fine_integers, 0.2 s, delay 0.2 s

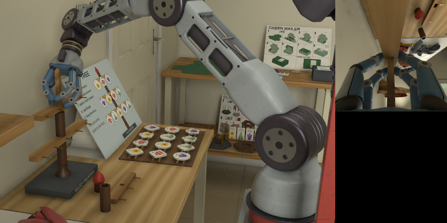R 928 -115 257, -2 64 -77, -100 -3 0, 25, tips 18 -21 146, 18 20 146, -18 7 143, -18 -7 142. Base. Camera 315 976 614, 25 -92 -30, -96 -26 2
92814,-11531,25745,-18522,17967,6645,2479,1827,-2073,14649,1842,2005,14613,-1843,658,14251,-1842,-667,14245,0,0,0

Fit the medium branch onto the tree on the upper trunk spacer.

92813,-11529,24609,-18504,17933,6621,2877,1826,-2285,14660,1842,2207,14632,-1842,835,14279,-1842,-843,14273,2,-2,-1
